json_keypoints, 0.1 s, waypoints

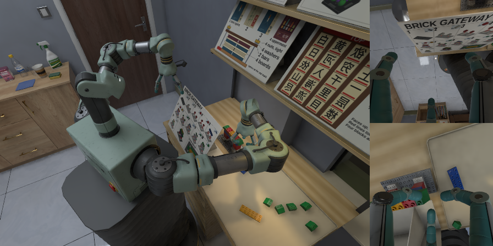R 548 -251 115, 0 0 -100, -93 -35 0, 40, tips 0 -28 134, 24 14 133, -24 14 132. L 482 182 336, 0 0 -100, 0 -100 0, 142, tips 0 82 147, 71 -41 147, -71 -41 147. Base. Camera -127 -508 944, 51 51 -70, 65 -76 -8
{"right": {"points": [547.6, -251.1, 234.7, 575.6, -240.4, 114.7, 519.7, -261.6, 114.7], "thumb": [0.0, -28.4, 133.8], "index": [23.9, 14.0, 132.6], "middle": [-23.9, 13.7, 132.3]}, "left": {"points": [482.6, 182.0, 456.4, 482.5, 101.0, 336.4, 482.4, 263.1, 336.4], "thumb": [0.0, 82.0, 146.6], "index": [71.1, -41.1, 146.5], "middle": [-71.1, -41.1, 146.5]}, "base": [0.0, 0.0, 0.000]}

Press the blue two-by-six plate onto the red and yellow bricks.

{"right": {"points": [523.0, -322.9, 170.0, 555.2, -328.8, 50.0, 490.8, -316.5, 50.0], "thumb": [0.0, -31.4, 133.2], "index": [26.8, 16.0, 132.7], "middle": [-26.7, 15.3, 132.5]}, "left": {"points": [482.6, 181.2, 456.4, 482.5, 100.2, 336.4, 482.5, 262.3, 336.4]}, "base": [-0.1, -0.1, 0.000]}
